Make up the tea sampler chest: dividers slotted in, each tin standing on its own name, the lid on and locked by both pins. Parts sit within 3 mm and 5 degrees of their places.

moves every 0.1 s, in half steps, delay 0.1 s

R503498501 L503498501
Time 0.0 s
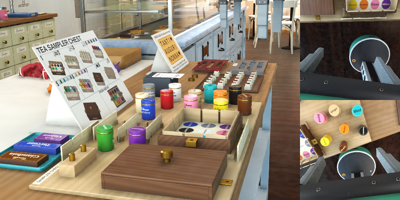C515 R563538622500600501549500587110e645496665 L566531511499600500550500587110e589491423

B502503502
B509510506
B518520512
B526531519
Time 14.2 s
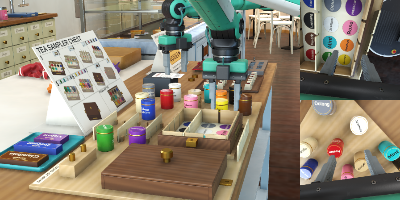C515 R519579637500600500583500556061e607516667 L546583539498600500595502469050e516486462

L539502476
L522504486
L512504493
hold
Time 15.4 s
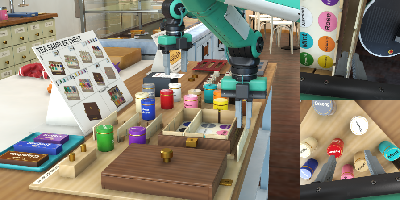C515 R519579637500600500583500556061e607516667 L555596533499600500595501468012e514492465

L503520498
L502510496
hold
hold
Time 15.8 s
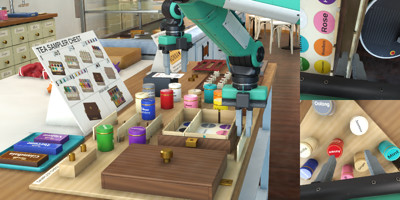C515 R519579637500600500583500556061e607516667 L555600533498600500595502468012e513495468

L502498499500500500488
hold
hold
hold
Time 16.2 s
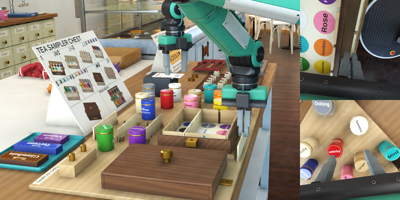C515 R519579637500600500583500556061e607516667 L555600533498600500595502468003e513495468

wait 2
L501482497
L501460497
L499428498
L494406501
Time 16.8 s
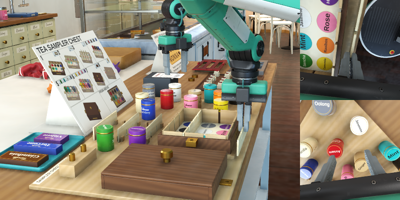C515 R518579637500600500583500556061e607516667 L555595533498600500595502468003e514492467

L471412521
L444438542e510476489
L425470557e501500509
L423494558e494514518
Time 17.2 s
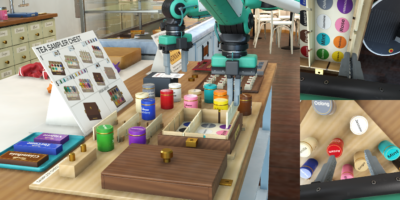C515 R519579637500600500583500556061e607516667 L547579539499600500595501468003e517484461

L444514539
L471524521
L490520506
L498512501
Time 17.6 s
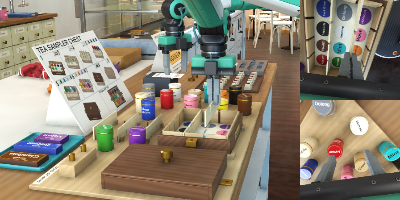C515 R518579637500600500583500556061e607516667 L537582547499600500595501468003e516487465

hold
L501500497
hold
hold
L501506497
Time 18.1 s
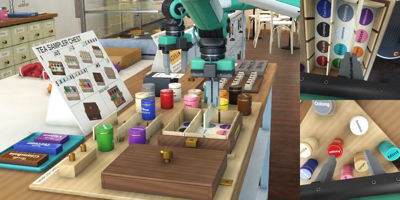C515 R519579637500600500583500556061e607516667 L537583547499600500595501468003e515488466

L501514497
L502518499
L502518499
L501518497
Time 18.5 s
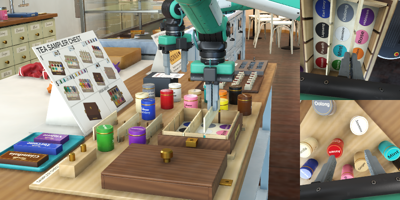C515 R519579637500600500583500556061e607516667 L537586547499600500595501469003e515490466

L501520497
L501526497
L503534498e496520512
L503534498e497518514
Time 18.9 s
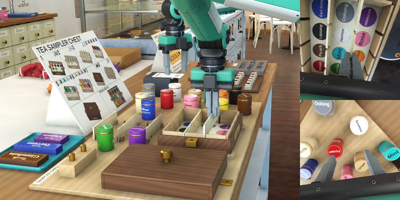C515 R519579637500600500583500556061e607516667 L537591547499600500595501468003e514493467

L502528499e496516509
L501516497
L501508497
L501502497
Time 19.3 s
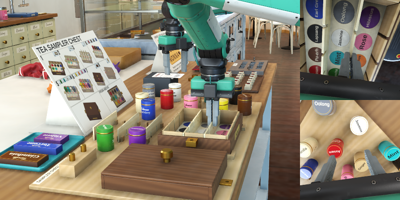C515 R519579637500600500583500556061e607516667 L537597547499600500595501468003e513496470

hold
hold
L501500497500500500513
hold
hold
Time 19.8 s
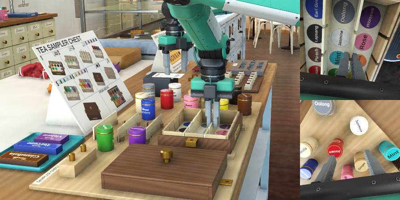C515 R519579637500600500583500556061e607516667 L537597547499600500595501468016e513496470

L502498499
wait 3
L501482497
L497464499500500500503
L483440503
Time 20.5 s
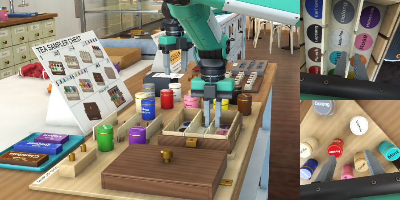C515 R519579637500600500583500556061e607516667 L537596547499600500595501468016e513496469

L464430511500500500509e506470480
L433448521e503486489
L408478530500500500510e497512502
L395496532e493528511
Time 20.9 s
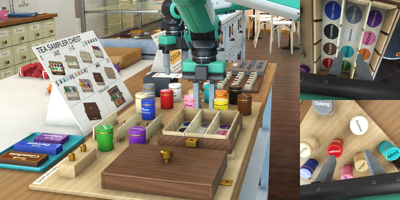C515 R519579637500600500583500556061e607516667 L529584549499600500595501468028e515490466

L394500534500500500508e493532519
L401502531e494532525
L412502529501500502503e496528528
L436500521
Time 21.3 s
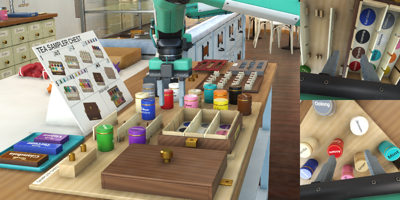C515 R518579637500600500583500556061e607516667 L507584556500600500595500469046e513496469

L456498513
L477500505
L489500502
L497498499
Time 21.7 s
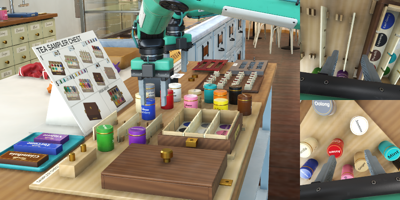C515 R519579637500600500583500556061e607516667 L497584560499600500595500469049e513499473

hold
hold
L501516497500500500485
L501534497500500500468
